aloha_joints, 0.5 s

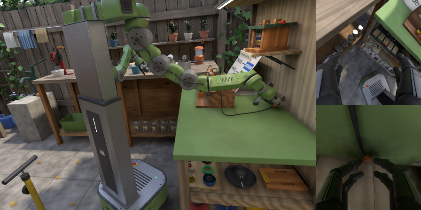R joints 62 34 14 47 45 -60 -112, 501 -793 33, 65 -43 -63, 55 84 -1, 24, tips 18 -20 147, 18 20 146, -18 20 147, -18 -20 146. L joints 21 0 45 85 95 -145 128, 551 221 128, 37 -46 -80, -39 -86 32, 126, tips 18 74 147, 18 -74 147, -18 -74 147, -18 74 147. Torso joints 703. Base. Camera -602 -886 451, 69 61 -38, 63 -77 -9
[0.362, -0.005, 0.777, 1.482, 1.666, -2.534, 2.236, 1.00, 0.018, 0.074, 0.147, 0.018, -0.074, 0.147, -0.018, -0.074, 0.147, -0.018, 0.074, 0.147, 1.085, 0.586, 0.248, 0.823, 0.780, -1.040, -1.961, 0.19, 0.018, -0.020, 0.147, 0.018, 0.020, 0.146, -0.018, 0.020, 0.147, -0.018, -0.020, 0.146, 0.703, 0.000, 0.000, 0.000]

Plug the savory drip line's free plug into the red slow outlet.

[0.359, -0.003, 0.776, 1.481, 1.663, -2.533, 2.237, 1.00, 0.018, 0.074, 0.147, 0.018, -0.074, 0.147, -0.018, -0.074, 0.147, -0.018, 0.074, 0.147, 1.081, 0.618, 0.219, 0.778, 0.762, -1.019, -1.969, 0.19, 0.018, -0.020, 0.146, 0.018, 0.020, 0.146, -0.018, 0.020, 0.146, -0.018, -0.020, 0.146, 0.703, 0.000, 0.000, 0.000]
